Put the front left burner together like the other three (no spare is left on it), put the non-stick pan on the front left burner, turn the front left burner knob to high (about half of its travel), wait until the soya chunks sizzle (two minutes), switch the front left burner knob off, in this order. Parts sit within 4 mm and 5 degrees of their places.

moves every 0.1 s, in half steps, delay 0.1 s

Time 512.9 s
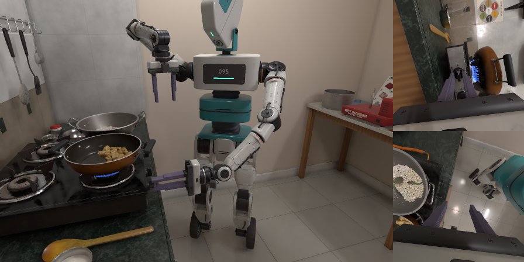C521 R459565509500600500593500538069e419487572 L453622426403501474499400500024e571580478

hold
hold
hold
hold
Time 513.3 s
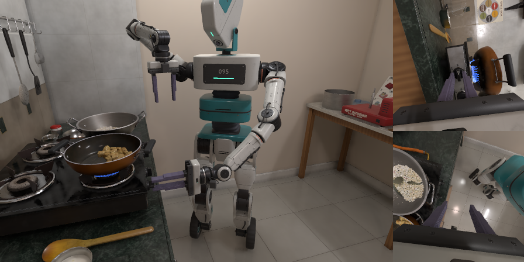C521 R459565509500600500593500538069e419487572 L453622426403501474499400500024e571580478

hold
hold
hold
hold
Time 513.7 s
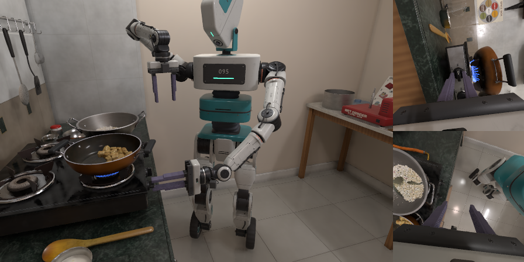C521 R459565509500600500593500538069e419487572 L453622426403501474499400500024e571580478

hold
hold
hold
hold
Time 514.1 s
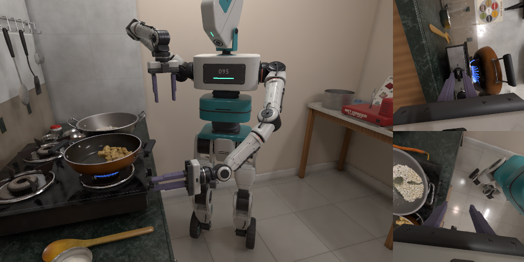C521 R459565509500600500593500538069e419487572 L453622426403501474499400500024e571580478

hold
hold
hold
hold
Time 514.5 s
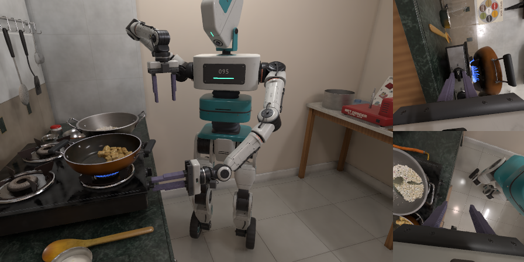C521 R459565509500600500593500538069e419487572 L453622426403501474499400500024e571580478

hold
hold
hold
hold
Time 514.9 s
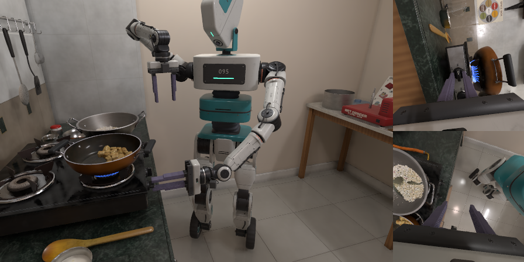C521 R459565509500600500593500538069e419487572 L453622426403501474499400500024e571580478

hold
hold
hold
hold
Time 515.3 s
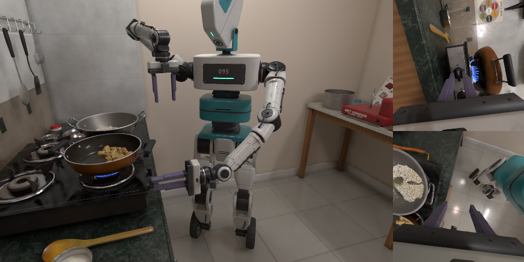C521 R459565509500600500593500538069e419487572 L453622426403501474499400500024e571580478

hold
hold
hold
hold
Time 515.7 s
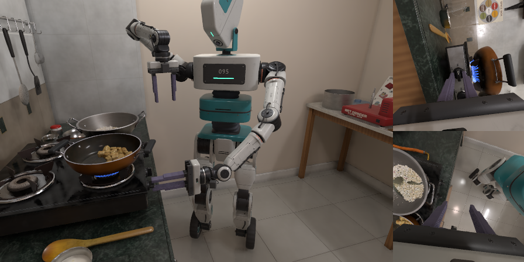C521 R459565509500600500593500538069e419487572 L453622426403501474499400500024e571580478

hold
hold
hold
hold
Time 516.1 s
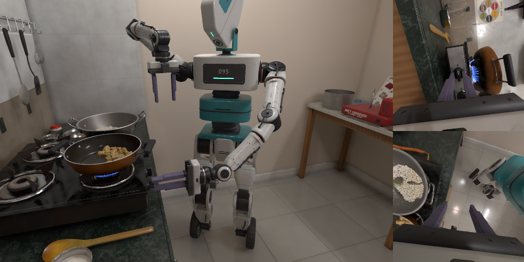C521 R459565509500600500593500538069e419487572 L453622426403501474499400500024e571580478

hold
hold
hold
hold
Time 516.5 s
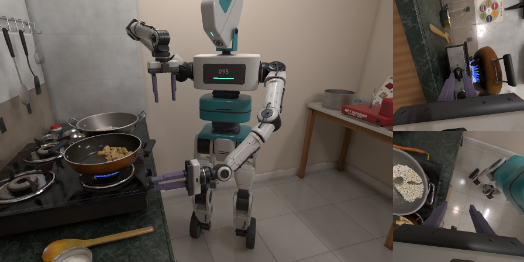C521 R459565509500600500593500538069e419487572 L453622426403501474499400500024e571580478

hold
hold
hold
hold
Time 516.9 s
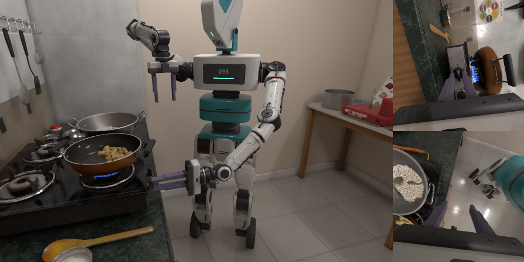C521 R459565509500600500593500538069e419487572 L453622426403501474499400500024e571580478

hold
hold
hold
hold
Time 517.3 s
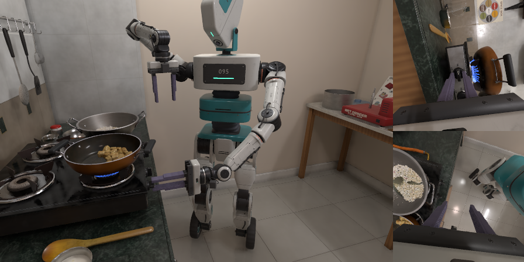C521 R459565509500600500593500538069e419487572 L453622426403501474499400500024e571580478

hold
hold
hold
hold
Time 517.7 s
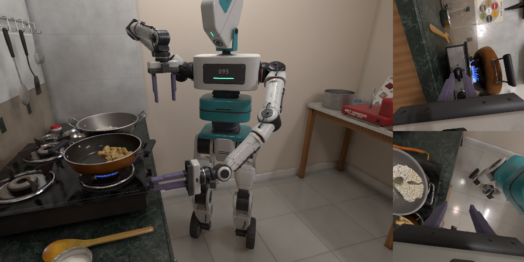C521 R459565509500600500593500538069e419487572 L453622426403501474499400500024e571580478

hold
hold
hold
hold
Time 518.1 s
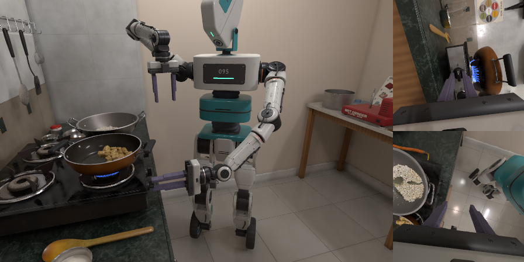C521 R459565509500600500593500538069e419487572 L453622426403501474499400500024e571580478

hold
hold
hold
hold
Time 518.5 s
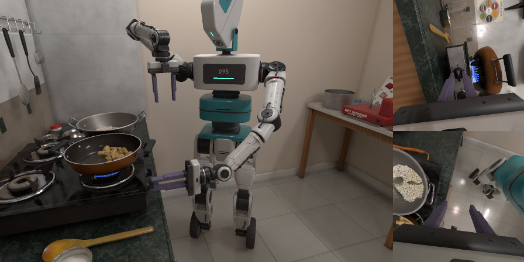C521 R459565509500600500593500538069e419487572 L453622426403501474499400500024e571580478

hold
hold
hold
hold
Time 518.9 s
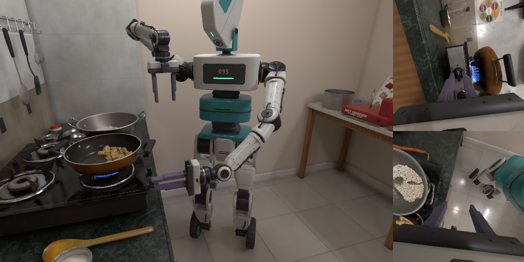C521 R459565509500600500593500538069e419487572 L453622426403501474499400500024e571580478

hold
hold
hold
hold
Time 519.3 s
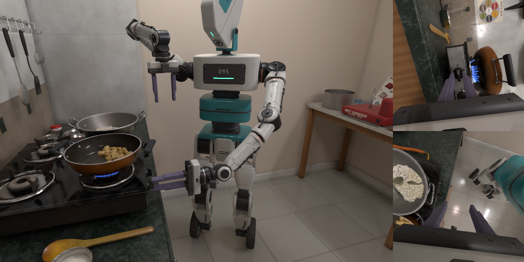C521 R459565509500600500593500538069e419487572 L453622426403501474499400500024e571580478

hold
hold
hold
hold
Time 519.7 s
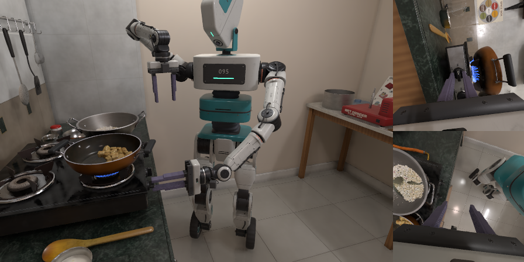C521 R459565509500600500593500538069e419487572 L453622426403501474499400500024e571580478

hold
hold
hold
hold
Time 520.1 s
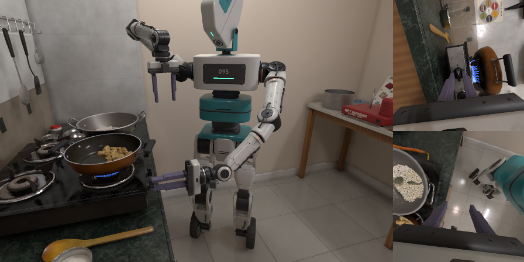C521 R459565509500600500593500538069e419487572 L453622426403501474499400500024e571580478

hold
hold
hold
hold
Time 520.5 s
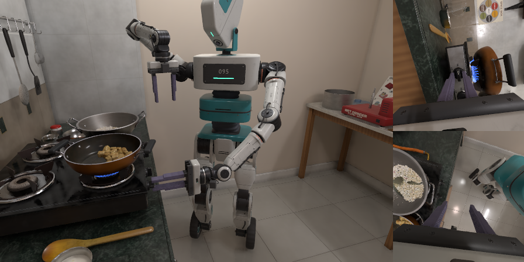C521 R459565509500600500593500538069e419487572 L453622426403501474499400500024e571580478

hold
hold
hold
hold
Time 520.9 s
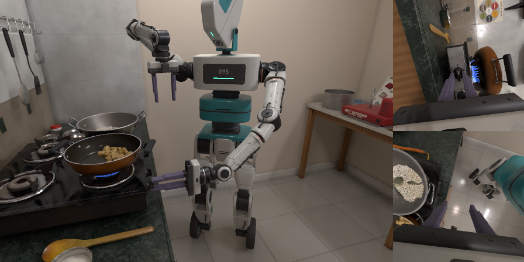C521 R459565509500600500593500538069e419487572 L453622426403501474499400500024e571580478

hold
hold
hold
hold
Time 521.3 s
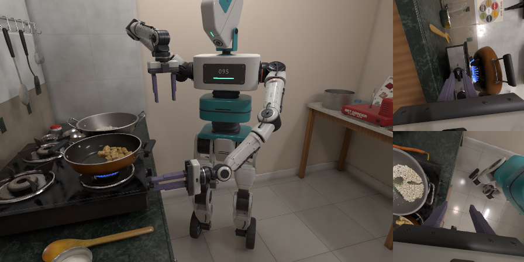C521 R459565509500600500593500538069e419487572 L453622426403501474499400500024e571580478

hold
hold
hold
hold
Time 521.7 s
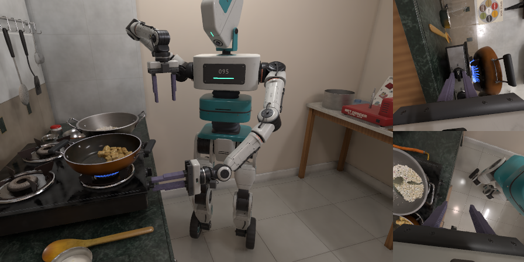C521 R459565509500600500593500538069e419487572 L453622426403501474499400500024e571580478

hold
hold
hold
hold
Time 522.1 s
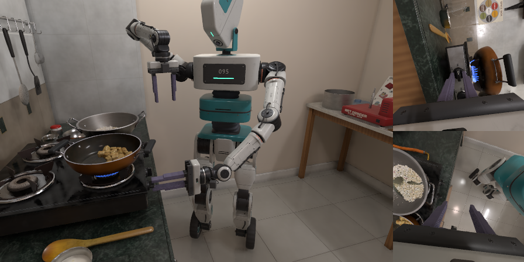C521 R459565509500600500593500538069e419487572 L453622426403501474499400500024e571580478

hold
hold
hold
hold
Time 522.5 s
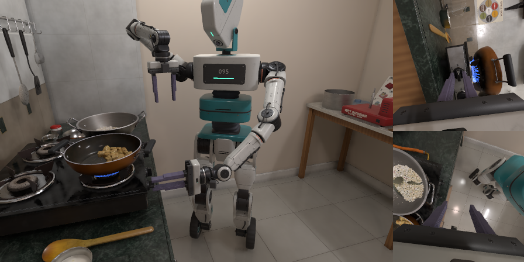C521 R459565509500600500593500538069e419487572 L453622426403501474499400500024e571580478

hold
hold
hold
hold
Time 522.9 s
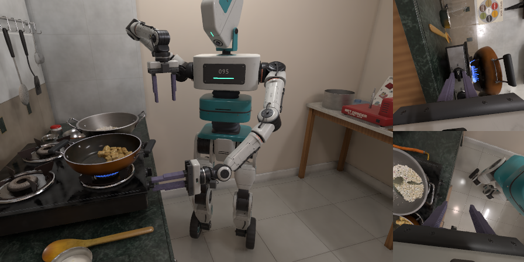C521 R459565509500600500593500538069e419487572 L453622426403501474499400500024e571580478

hold
hold
hold
hold
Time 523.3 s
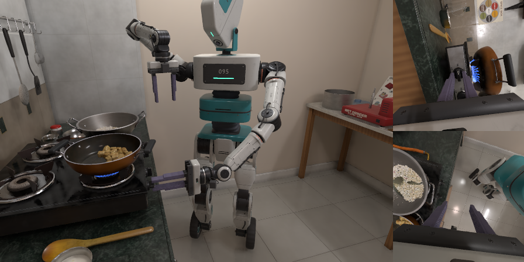C521 R459565509500600500593500538069e419487572 L453622426403501474499400500024e571580478

hold
hold
hold
hold
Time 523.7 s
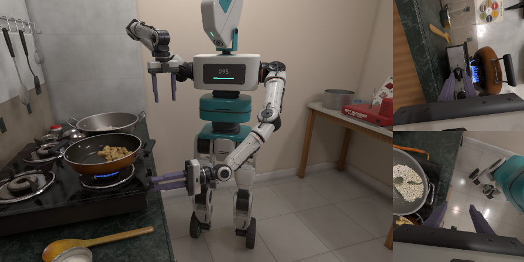C521 R459565509500600500593500538069e419487572 L453622426403501474499400500024e571580478

hold
hold
hold
hold
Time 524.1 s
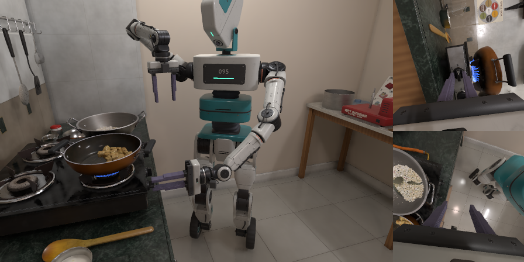C521 R459565509500600500593500538069e419487572 L453622426403501474499400500024e571580478

hold
hold
hold
hold
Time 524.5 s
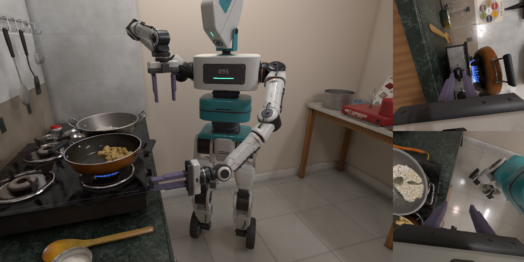C521 R459565509500600500593500538069e419487572 L453622426403501474499400500024e571580478

hold
hold
hold
hold
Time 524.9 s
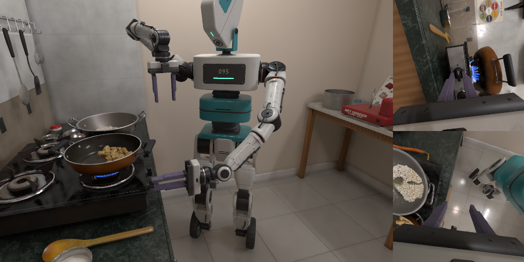C521 R459565509500600500593500538069e419487572 L453622426403501474499400500024e571580478

hold
hold
hold
hold
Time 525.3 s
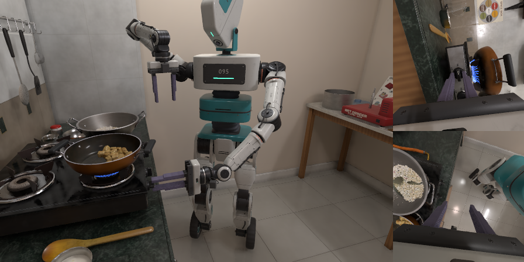C521 R459565509500600500593500538069e419487572 L453622426403501474499400500024e571580478

hold
hold
hold
hold
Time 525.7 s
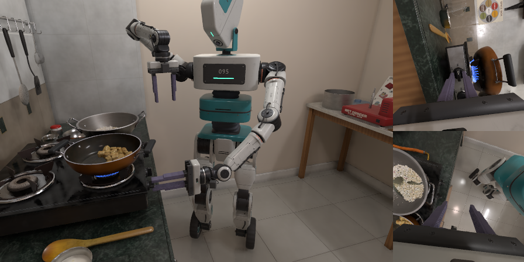C521 R459565509500600500593500538069e419487572 L453622426403501474499400500024e571580478

hold
hold
hold
hold
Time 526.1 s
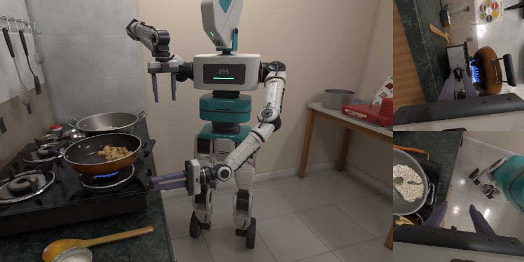C521 R459565509500600500593500538069e419487572 L453622426403501474499400500024e571580478

hold
hold
hold
hold
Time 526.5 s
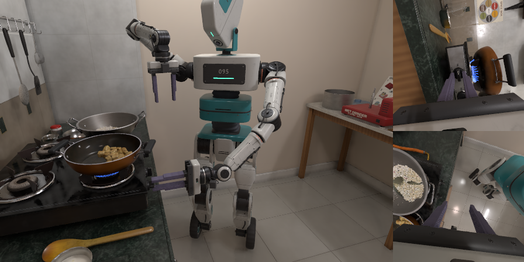C521 R459565509500600500593500538069e419487572 L453622426403501474499400500024e571580478

hold
hold
hold
hold
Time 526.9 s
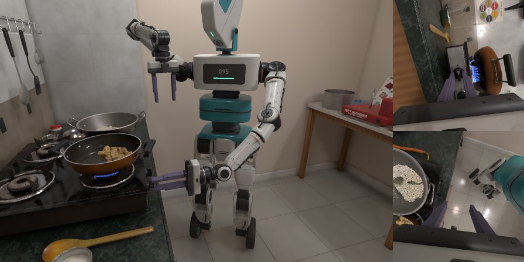C521 R459565509500600500593500538069e419487572 L453622426403501474499400500024e571580478

hold
hold
hold
hold
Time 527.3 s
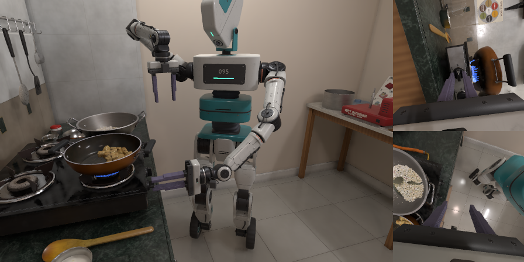C521 R459565509500600500593500538069e419487572 L453622426403501474499400500024e571580478

hold
hold
hold
hold
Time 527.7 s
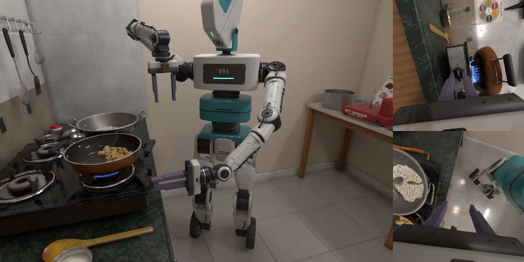C521 R459565509500600500593500538069e419487572 L453622426403501474499400500024e571580478

hold
hold
hold
hold
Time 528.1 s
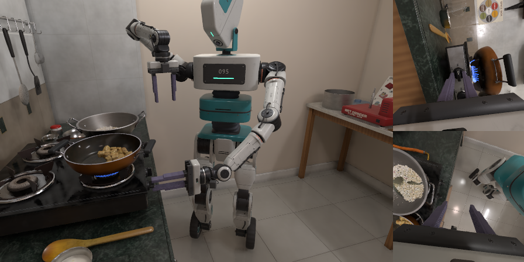C521 R459565509500600500593500538069e419487572 L453622426403501474499400500024e571580478

hold
hold
hold
hold
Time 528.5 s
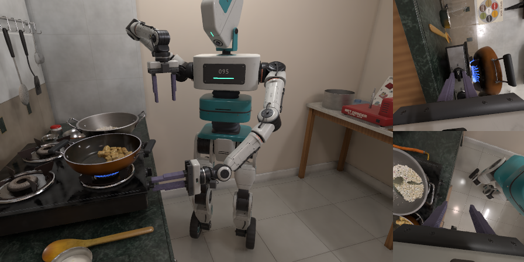C521 R459565509500600500593500538069e419487572 L453622426403501474499400500024e571580478

hold
hold
hold
hold
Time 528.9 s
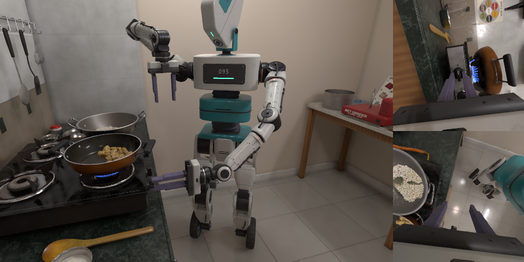C521 R459565509500600500593500538069e419487572 L453622426403501474499400500024e571580478

hold
hold
hold
hold
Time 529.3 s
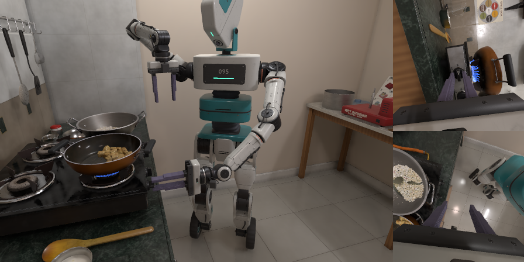C521 R459565509500600500593500538069e419487572 L453622426403501474499400500024e571580478

hold
hold
hold
hold
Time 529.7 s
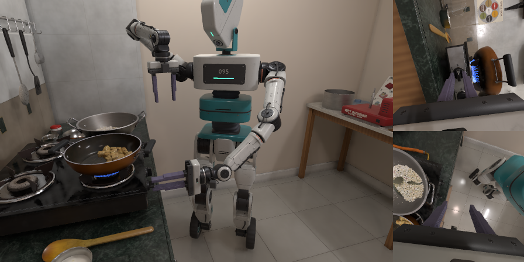C521 R459565509500600500593500538069e419487572 L453622426403501474499400500024e571580478

hold
hold
hold
hold
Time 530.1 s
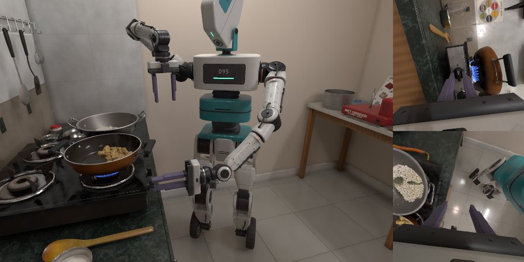C521 R459565509500600500593500538069e419487572 L453622426403501474499400500024e571580478

hold
hold
hold
hold
